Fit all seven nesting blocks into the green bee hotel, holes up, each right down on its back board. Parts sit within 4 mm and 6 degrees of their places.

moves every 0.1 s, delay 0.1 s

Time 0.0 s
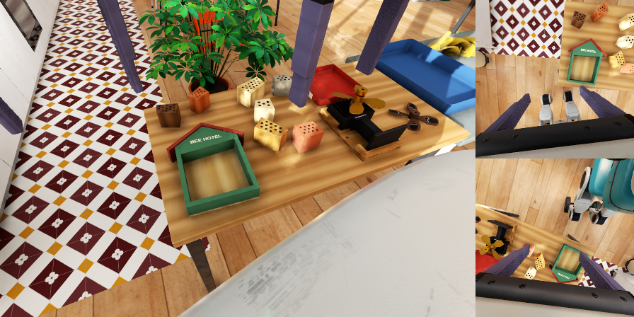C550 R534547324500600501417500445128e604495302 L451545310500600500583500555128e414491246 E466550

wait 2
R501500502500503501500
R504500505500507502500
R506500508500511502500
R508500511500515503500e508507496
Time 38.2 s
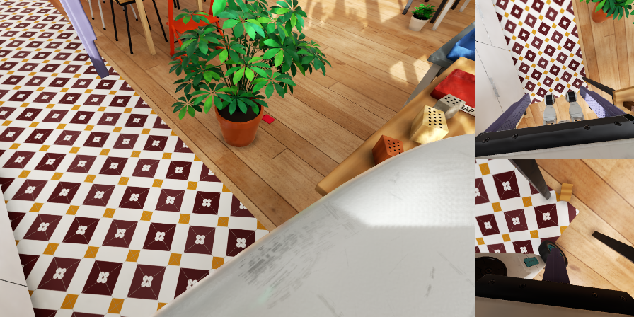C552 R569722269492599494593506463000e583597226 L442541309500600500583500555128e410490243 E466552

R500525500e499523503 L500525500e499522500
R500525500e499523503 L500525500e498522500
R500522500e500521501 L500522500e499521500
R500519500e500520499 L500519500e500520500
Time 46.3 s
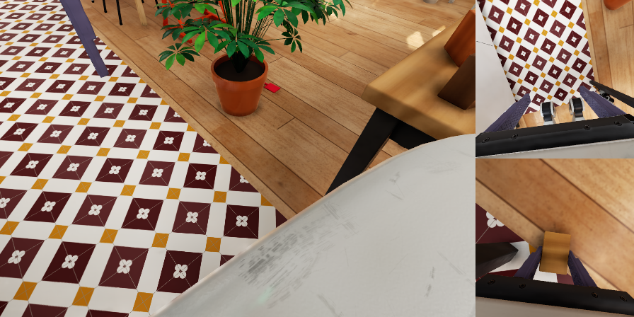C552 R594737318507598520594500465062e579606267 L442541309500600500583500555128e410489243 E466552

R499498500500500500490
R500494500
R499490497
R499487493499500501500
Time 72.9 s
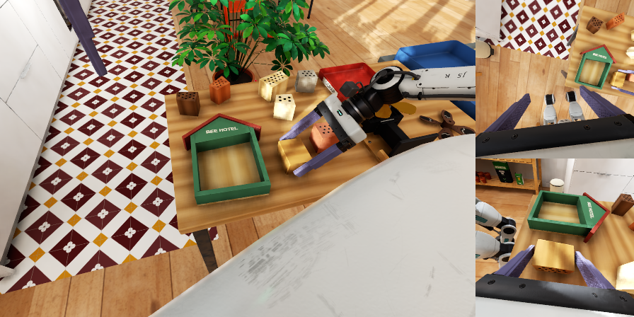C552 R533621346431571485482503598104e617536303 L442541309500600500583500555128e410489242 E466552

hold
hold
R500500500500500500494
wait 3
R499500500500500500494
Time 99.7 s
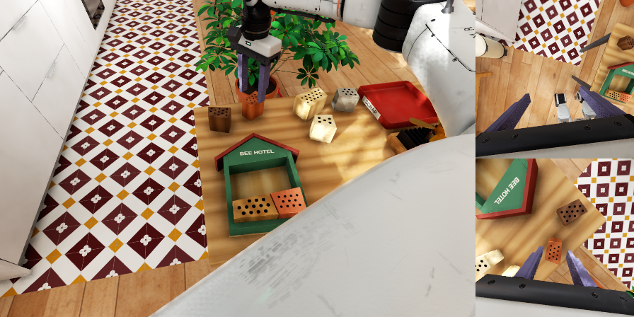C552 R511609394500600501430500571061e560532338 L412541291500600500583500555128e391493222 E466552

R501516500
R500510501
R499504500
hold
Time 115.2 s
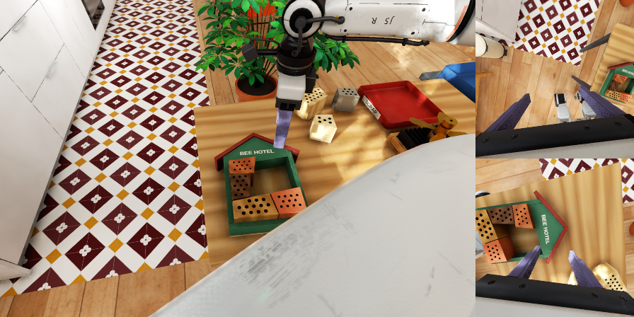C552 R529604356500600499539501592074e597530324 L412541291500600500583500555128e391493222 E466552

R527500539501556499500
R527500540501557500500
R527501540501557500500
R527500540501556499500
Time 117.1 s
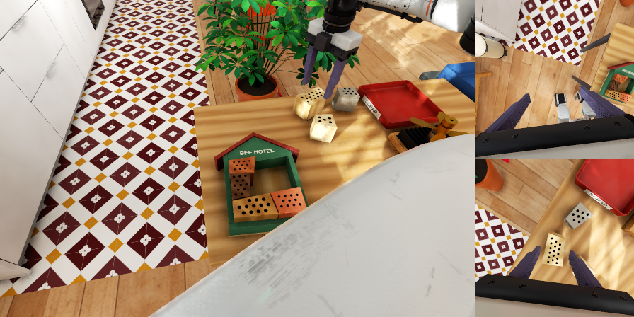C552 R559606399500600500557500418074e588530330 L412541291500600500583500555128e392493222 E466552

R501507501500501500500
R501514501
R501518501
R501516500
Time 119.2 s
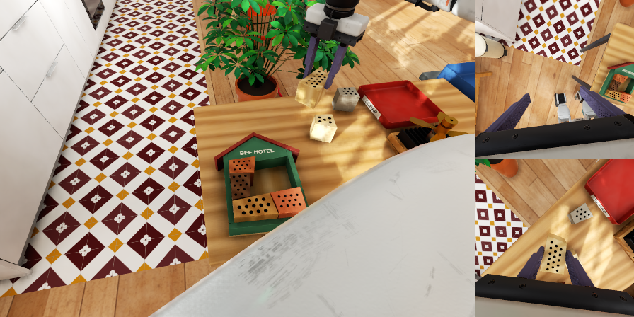C552 R553592388500600501587500450055e595527325 L412541291500600500583500555128e391493222 E466552

R471495451499444500500e515497489
R471500449499444500500
R471501449498444501500
R470500449498443501500
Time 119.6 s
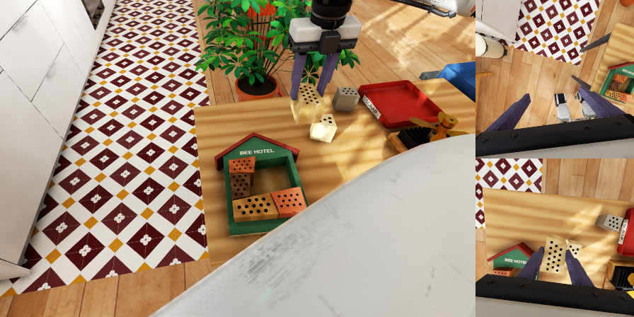C552 R540591366500600501595499532055e600527321 L412541291500600500583500555128e392493222 E466552

R470500449499443500500
R470500450499444500500
R470500450498444500500e490495507
R472502453498448500500e487494509
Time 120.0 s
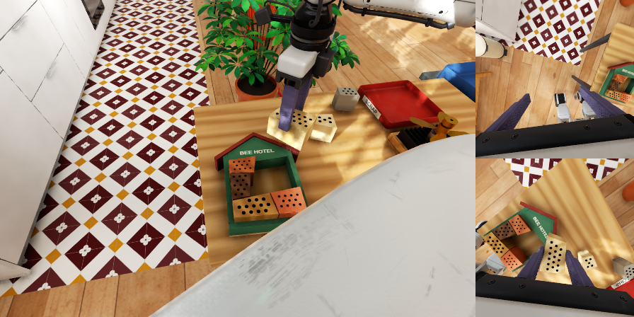C552 R527591345501600501537499593055e598527323 L412541291500600500583500555128e392493222 E466552

R476505459499455501500e488496508
R483506471499468501500
R492505486499485500500
R497503496499496500500
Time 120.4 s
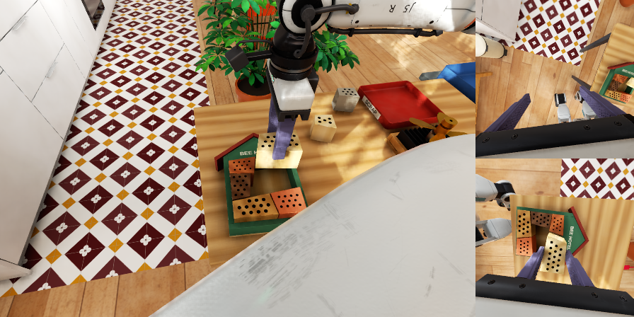C552 R519594332500600501490499599055e594526326 L412541291500600500583500555128e391493222 E466552

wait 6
R500500500
hold
hold
hold
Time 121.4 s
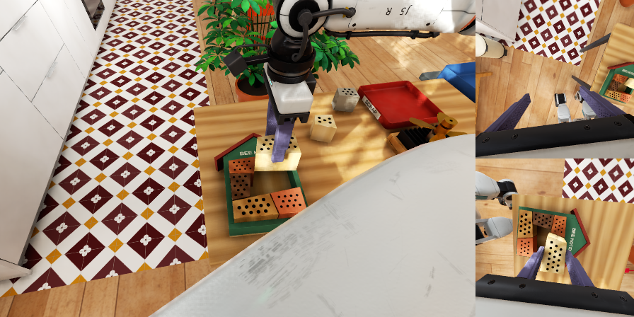C552 R519594332500600500490500599055e594526326 L412541291500600500583500555128e391493222 E466552

R501502501
R502506501
R501511500
R499516500
R499519500
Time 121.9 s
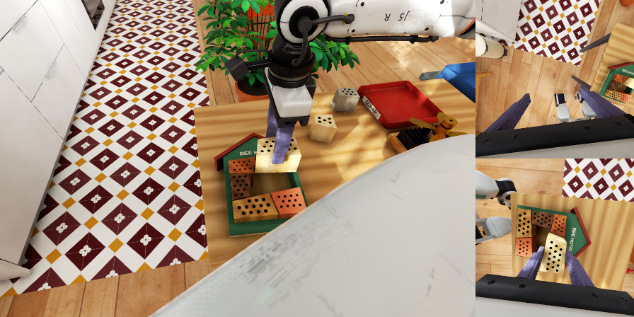C552 R519598332500600500490500599055e594528326 L412541291500600500583500555128e391493222 E466552

R500519500
R501518501
R501518502
R501516502
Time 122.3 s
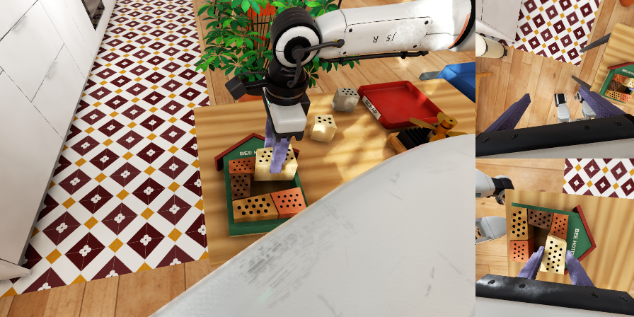C552 R519607333500600500490500599055e594530326 L412541291500600500583500555128e391493222 E466552

R501513502
R500508501
R500504501
hold
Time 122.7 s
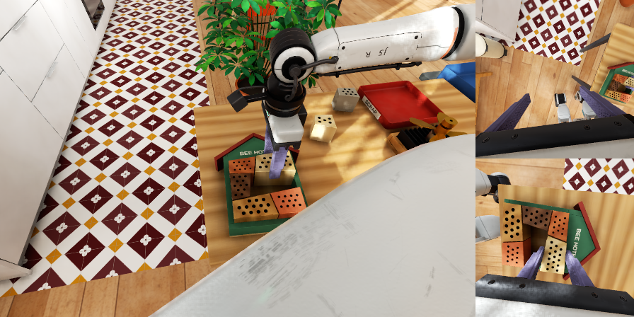C552 R520612333500600500489500599055e593532326 L412541291500600500583500555128e391493222 E466552

hold
R500501501500500500522
hold
hold
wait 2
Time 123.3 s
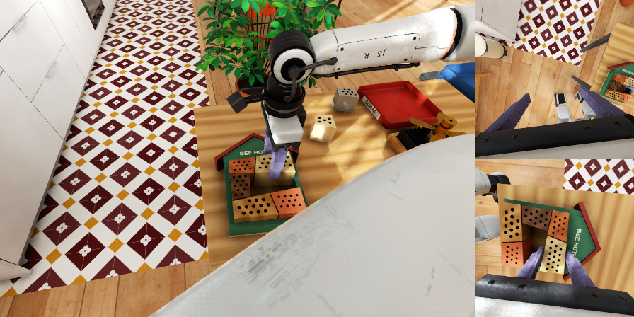C552 R520612334500600500489500599076e593532326 L412541291500600500583500555128e391493222 E466552

hold
R500498499
R501488500
R504479504500503500500
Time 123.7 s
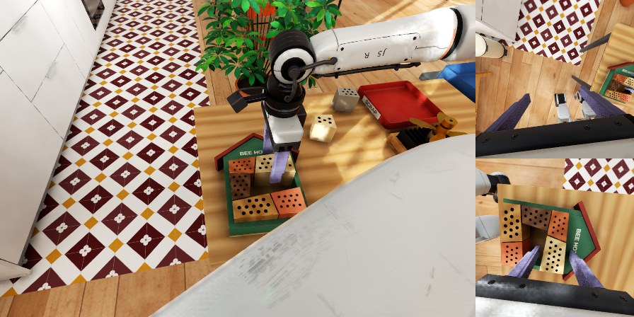C552 R520610333500600500489500599077e594531326 L412541291500600500583500555128e391493222 E466552

R515480517501511500500
R527487530500520500500
R537493541500528500500
R543498547500533500500
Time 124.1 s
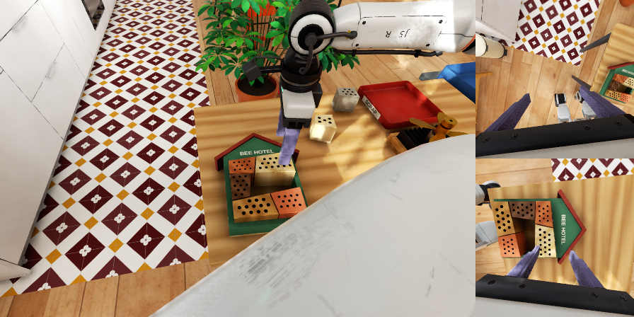C552 R530604345499600500517500598077e602531320 L412541291500600500583500555128e391493222 E466552

R546500550500534499500
R546501551500534499500
R545501551501534499500e504498496
R545500551501534499500e499497500
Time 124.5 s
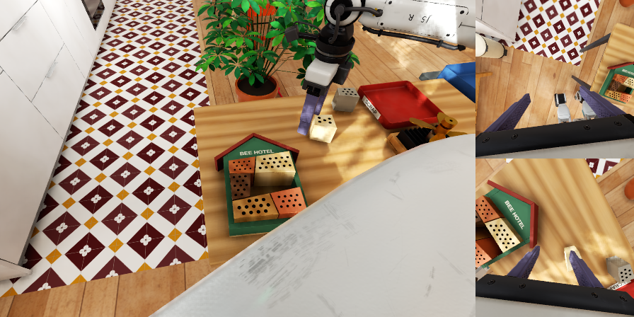C552 R551604367500600499564501576077e606533316 L412542291500600500583500555128e391493221 E466552

R545500551501534499500e493497504
R545501551501534499500
R545500551501533499500
R543500548501532499500
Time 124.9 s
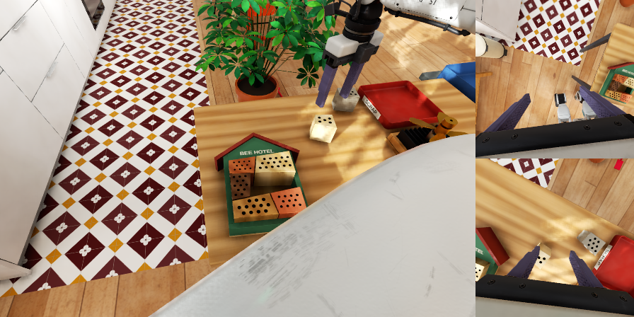C552 R571604389499600499594501534077e601531321 L412541291500600500583500555128e391493222 E466552

R536502542502527499500
R529504535501522499500
R521504526501516499500
R510504514501508498500
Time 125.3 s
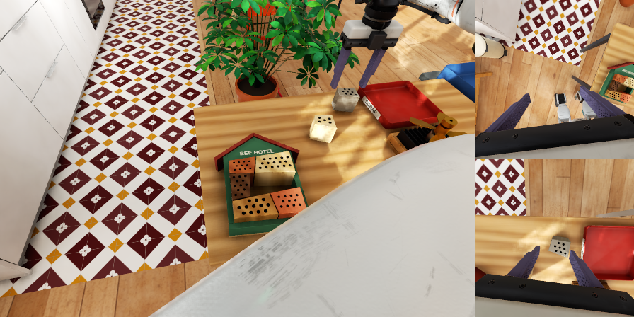C552 R585605403499600499600501500077e589532329 L412541291500600500583500555128e391493221 E466552

R502503506
R500502502501500499500
hold
hold
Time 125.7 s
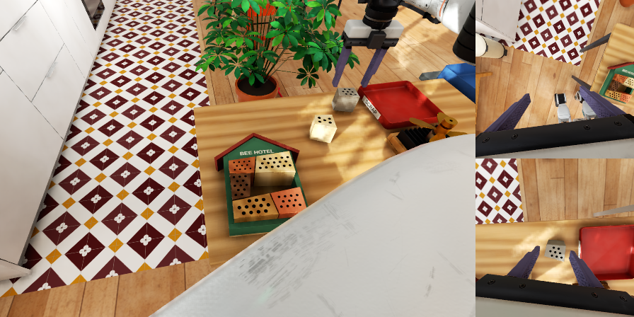C552 R586606405500600500600500498077e587533330 L412541291500600500583500555128e391493222 E466552

hold
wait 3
R501503500
R501507500
R501514500500501500500
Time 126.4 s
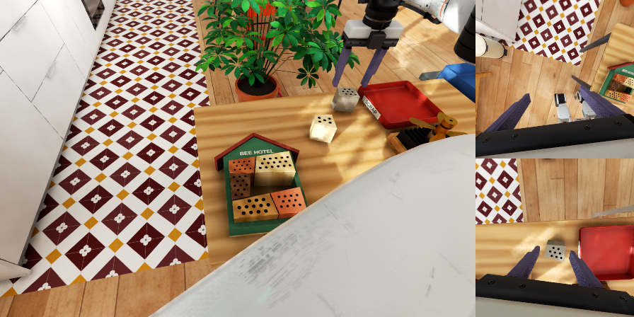C552 R586607405500600500600500498077e587533330 L412541291500600500583500555128e391493222 E466552

R501519500
R500516500
R500510500
R500504500
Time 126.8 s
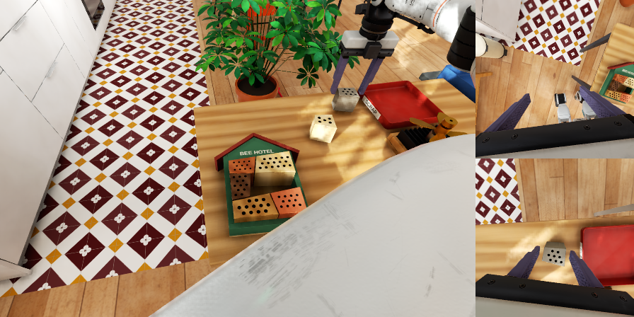C552 R586613405500600500600500497077e586536330 L412541291500600500583500555128e391493222 E466552

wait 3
R500500500500500500460
R500500500500500500460
R500500500500500500460
hold
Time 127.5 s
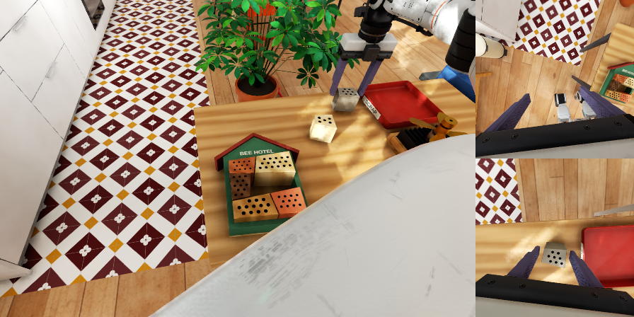C552 R586614405500600500600500497077e586536330 L412541291500600500583500555128e391493222 E466552

R500500500500500500460
R500500500500500500460
R500500500500500500490
R500500500500500500490
R500495500500500500490
R500486500
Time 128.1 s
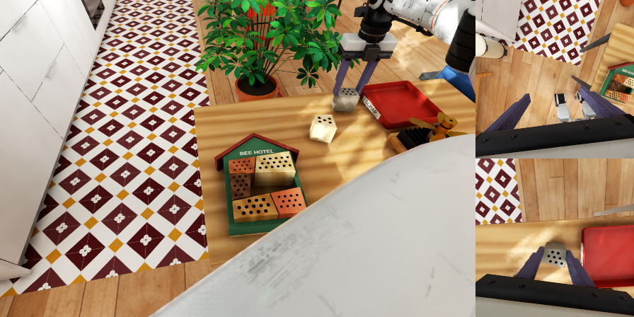C552 R586614405500600500600500497057e587536330 L412541291500600500583500555128e391493222 E466552

R496470495500494500500
R490450486500485500500
R484449476500474500500
R477467466499464501500
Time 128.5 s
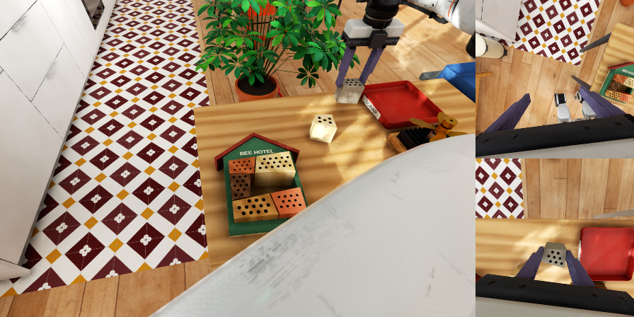C552 R583598401501600501599499513057e596529325 L412541291500600500583500555128e391493222 E466552

R473483460499457501500
R469492456499451501500
R466497452499447501500
R465500451499446500500
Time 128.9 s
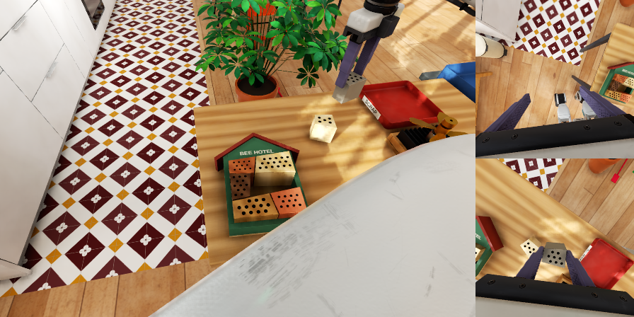C552 R571591383500600501569499573057e607531315 L412541291500600500583500555128e391493222 E466552

R466501451498446500500
R466500451498446500500
R466500450498446501500
R465500450498445501500
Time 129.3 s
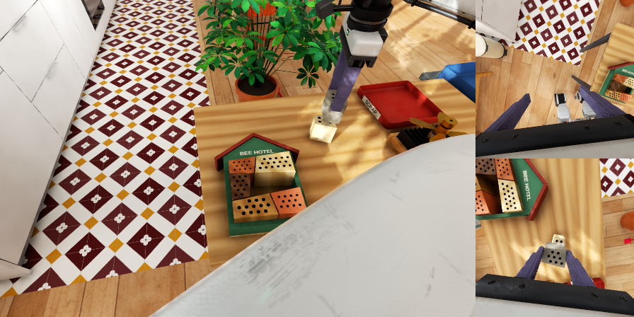C552 R556591362501600502494499600057e611532311 L412541291500600500583500555128e391493222 E466552

R465500450498445500500
R465500451499446500500e495495506 Le500500500
R465500451499446501500e491493509
R465499451499445501500e487493513
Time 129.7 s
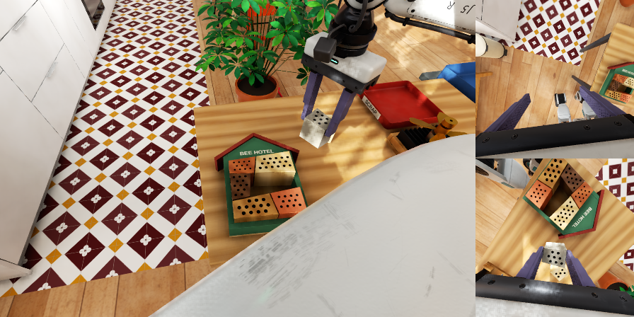C552 R541591341500600502423499564057e610531313 L412541291500600500583500555128e391493222 E466552

R467501452498447500500e483491517
R471504459498455500500
R477506468499465500500
R487506481499479500500
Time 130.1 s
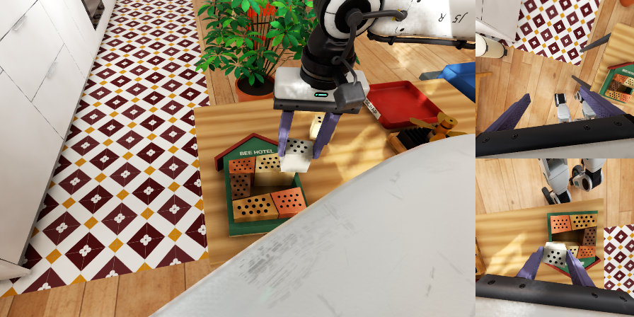C552 R528593323500600501400500496057e602527320 L412541291500600500583500555128e391493222 E466552

R495503493
R498502498499499501500
hold
R500499500500500500500
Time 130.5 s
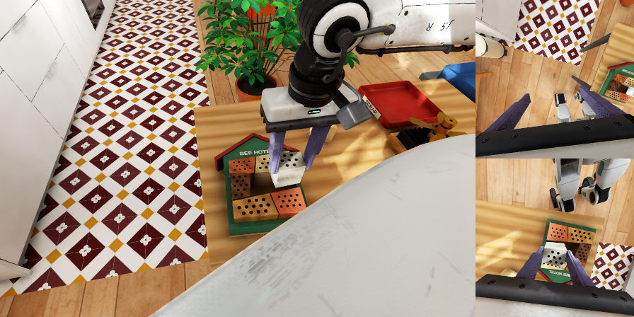C552 R525594319500600500401500484057e601527321 L412541291500600500583500555128e391493222 E466552

hold
hold
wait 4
R501503500
R502507500
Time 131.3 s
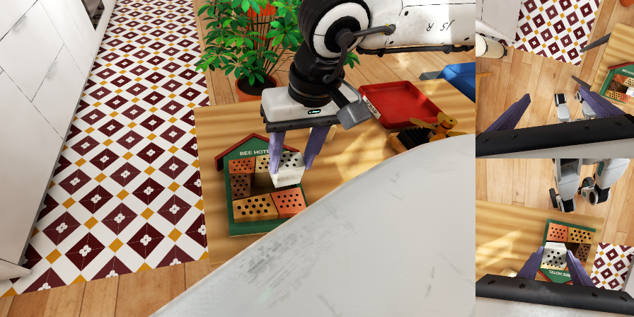C552 R525594319500600500401500484057e601528321 L412541291500600500583500555128e391493222 E466552

R501512500
R500516500
R500518500
R501519500
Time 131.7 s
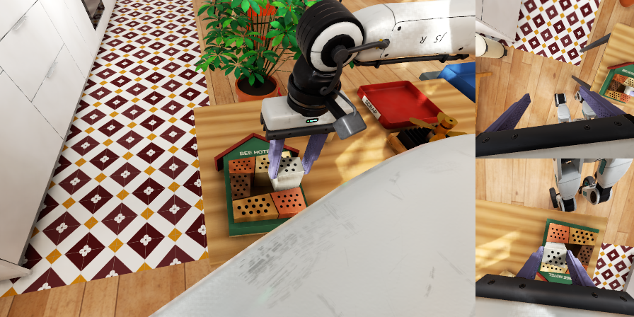C552 R526600319500600500401500484057e601529321 L412541291500600500583500555128e391493222 E466552

R501519500
R501518500
R501515500
R501513500
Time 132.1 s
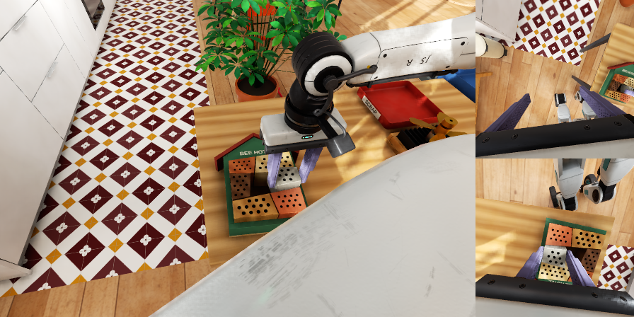C552 R526609319500600500401500484057e601532321 L412541291500600500583500555128e391493222 E466552

R501508501
R500504500
hold
hold
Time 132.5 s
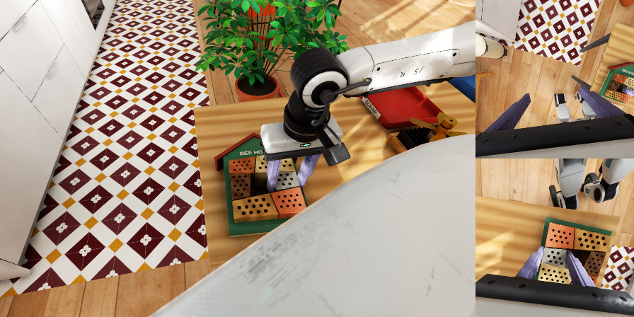C552 R526612320500600500401500484057e601532321 L412541291500600500583500555128e391493222 E466552

R500500500
hold
R500501500500500500515
hold
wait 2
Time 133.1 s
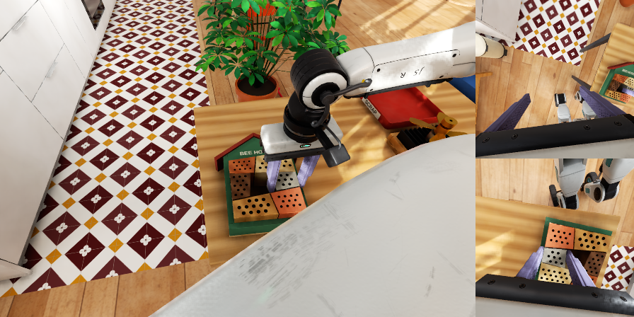C552 R526612320500600501401500484065e601532321 L412541291500600500583500555128e391493222 E466552

hold
hold
R500498500
R501489501
R502481504
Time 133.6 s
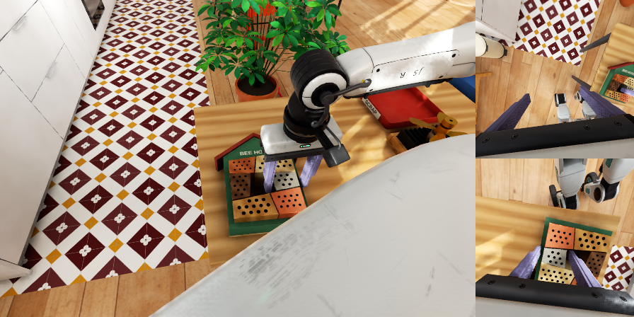C552 R526611319500600500401500484072e601532321 L412541291500600500583500555128e391493222 E466552

R510481517500502500500
R519486532500505500500
R527492544499507500500
R531497552500508500500
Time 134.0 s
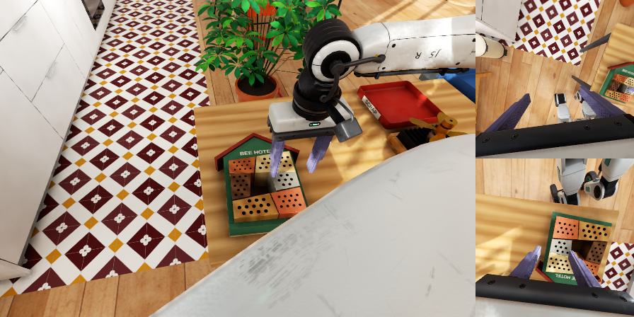C552 R532604329499600500401499489072e607532315 L412541291500600500583500555128e391493222 E466552

R533500555500508499500
R533501556500508499500
R533501556501508499500
R533501555501508499500
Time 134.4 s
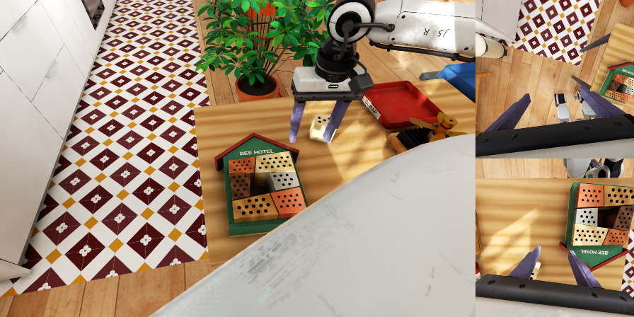C552 R547604353500600499400500501072e610533313 L412541291500600500583500555128e391493222 E466552

R529503548501507500500
R523505539502505500500e493496507 Le500500500
R513505523502503499500
R504503509
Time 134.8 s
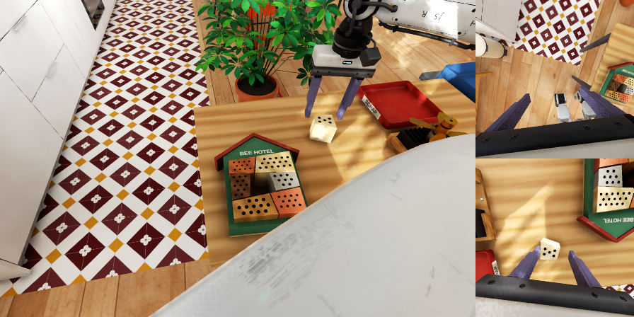C552 R559605372499600499401499510072e607532315 L412541291500600500583500555128e391493222 E466552

R501503502
hold
hold
hold
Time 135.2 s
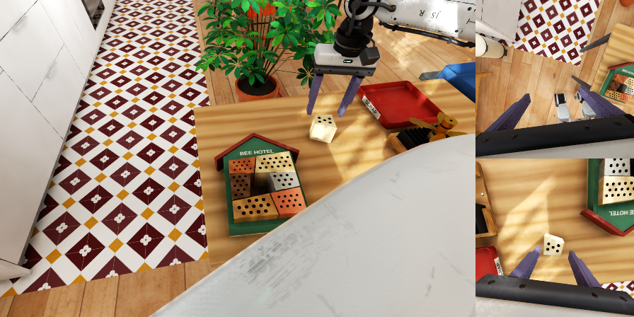C552 R559606373500600500401500511072e607532315 L412541291500600500583500555128e391493222 E466552

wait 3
R502502499
R504505499
R503510499
R502513500
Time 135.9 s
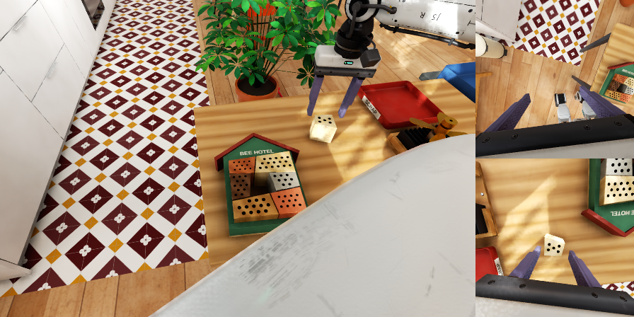C552 R560607373500600500401500511072e608532315 L412541291500600500583500555128e391493222 E466552

R501511500
R500507500
R500503500500501500500
R500501500
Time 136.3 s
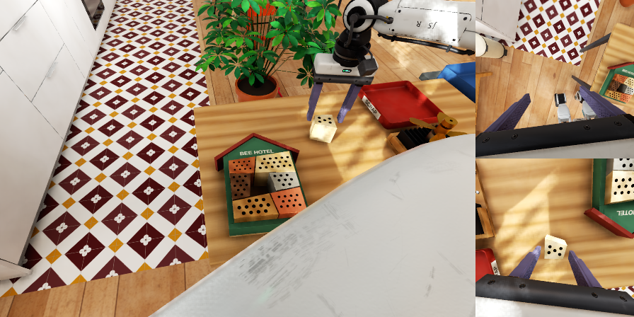C552 R560612373500600500401500511072e608533315 L412541291500600500583500555128e391493222 E466552

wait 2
R500500500500500500460
R500500500500500500460
R500500500500500500460
hold
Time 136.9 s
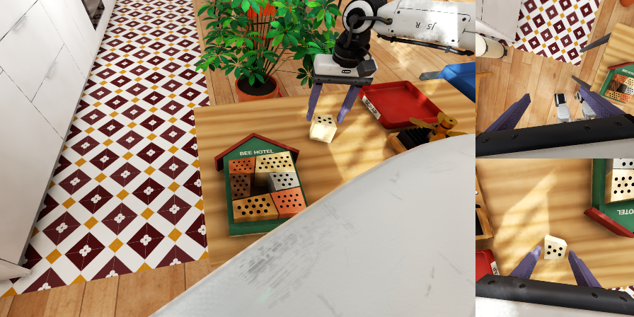C552 R560612373500600500401500512054e608533315 L412541291500600500583500555128e391493222 E466552

R500500500500500500460
R500500500500500500490
R500495500500500500490
R500487500500500500490
R496471496500503500500
